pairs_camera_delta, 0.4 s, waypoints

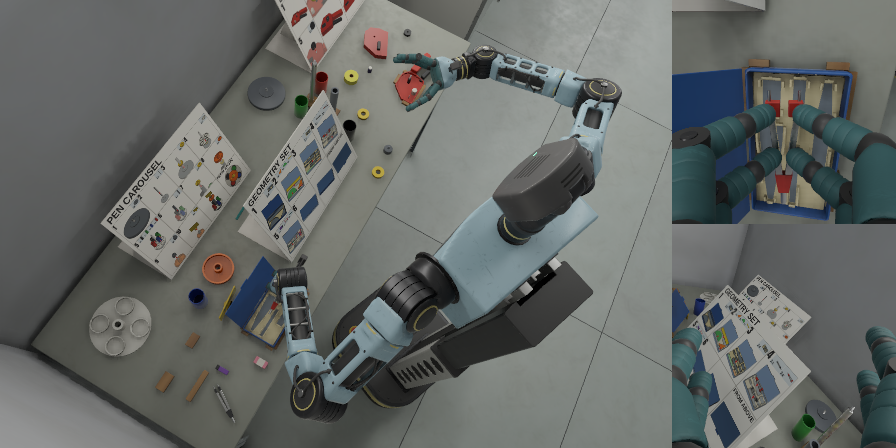R 185 -373 1402, -95 28 -11, -27 -96 -12, 112, tips 19 -66 131, 19 66 131, -19 66 131, -19 -66 131. L -146 183 1499, -18 20 96, 85 52 5, 11, tips 19 14 129, 19 -14 129, -19 -9 129, -19 9 129. Base. Camera 1560, 9 -34 -93

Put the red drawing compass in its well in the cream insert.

R: position x=+0 y=+0 z=+0 rotation rx=+0.0 ry=+0.0 rz=+0.0 | L: position x=-39 y=+35 z=-13 rotation rx=-2.1 ry=-4.6 rz=+2.2 grip=-11 thumb thumb_x=+0 thumb_y=-3 thumb_z=-1 index index_x=+0 index_y=+6 index_z=-2 middle middle_x=+0 middle_y=+8 middle_z=-4 ring ring_x=+0 ring_y=-8 ring_z=-4 | base forward=+0 left=+0 turn_left=+0.0
